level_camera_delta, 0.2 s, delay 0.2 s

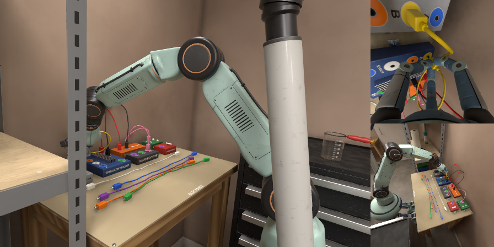R -351 293 866, -35 78 52, -46 -62 63, 6, tips 0 -7 145, 12 5 146, -13 4 146. Base. Camera 356, 1 19 98, 100 -8 0

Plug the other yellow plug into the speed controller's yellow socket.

R500508500500500500494t500510494i481491488m520492488 B500500500
